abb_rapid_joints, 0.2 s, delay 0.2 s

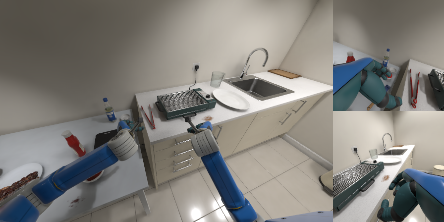R joints 12 13 -20 133 -24 -96 98, 545 -168 1052, 68 31 -67, 42 -91 1, 18, tips 17 23 107, 17 70 108, 6 43 74. L joints 32 41 -42 132 -4 -99 134, 560 130 1062, 68 -40 -61, -50 -86 0, 59, tips 15 -10 125, 21 -84 126, 4 -84 125. Torso joints 676. Base. Head -3 38. Camera 139 -2 1479, 79 -4 -61, -5 -100 0
T_ROB_R: MoveAbsJ [12.3,13.0,-20.4,133.3,-23.8,-96.5,98.2], vmax, fine, tool0;
T_ROB_R: g_MoveTo 18.3;
T_ROB_R: Set_thumb [17.0,23.5,106.7];
T_ROB_R: Set_index [17.1,70.3,107.7];
T_ROB_R: Set_middle [6.1,43.3,74.3];
T_ROB_L: MoveAbsJ [31.9,41.1,-42.3,132.1,-3.8,-99.1,133.6], vmax, fine, tool0;
T_ROB_L: g_MoveTo 59.4;
T_ROB_L: Set_thumb [15.4,-9.7,124.6];
T_ROB_L: Set_index [21.0,-84.0,125.5];
T_ROB_L: Set_middle [4.2,-84.1,125.2];
Set_torso [675.6];
Set_base [0.0,0.0,0.0];
Set_head [-3.0,37.8];

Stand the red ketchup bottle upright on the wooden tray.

T_ROB_R: MoveAbsJ [12.2,13.1,-20.2,133.4,-23.5,-96.3,98.1], vmax, fine, tool0;
T_ROB_R: g_MoveTo 18.4;
T_ROB_R: Set_thumb [17.0,23.2,106.7];
T_ROB_R: Set_index [17.1,70.4,107.8];
T_ROB_R: Set_middle [5.6,43.3,73.9];
T_ROB_L: MoveAbsJ [32.1,40.8,-42.6,132.0,-3.9,-99.3,133.5], vmax, fine, tool0;
T_ROB_L: g_MoveTo 59.6;
T_ROB_L: Set_thumb [15.5,-9.4,124.6];
T_ROB_L: Set_index [21.0,-84.4,125.5];
T_ROB_L: Set_middle [4.2,-83.8,125.2];
Set_base [-18.8,79.9,-0.4];
